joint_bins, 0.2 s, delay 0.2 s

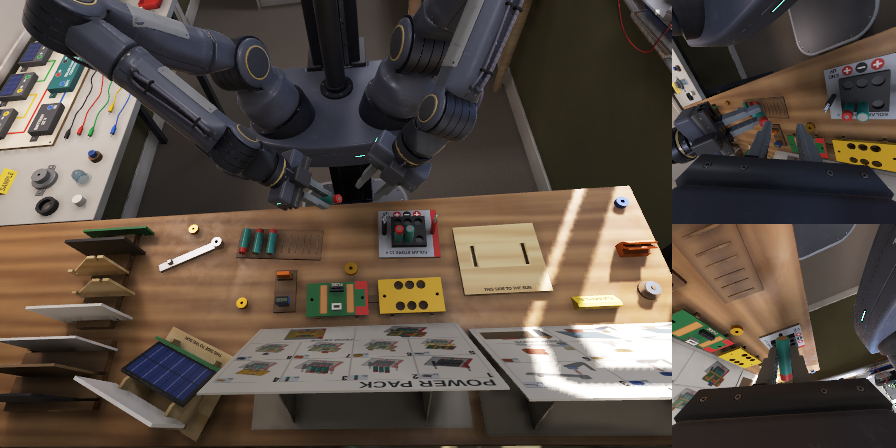R joints 25 33 42 128 -13 23 -50, 346 -26 988, 1 60 -80, -96 23 16, 17. L joints 8 17 16 123 14 40 -26, 356 76 1033, -1 -55 -83, 39 76 -51, 34. Torso joints 576. Base. Camera 787 77 1659, -49 -10 -87, 0 99 -11

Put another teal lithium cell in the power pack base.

135 131 137 129 126 128 117 0 131 129 131 132 147 126 134 78 128 128 128 128
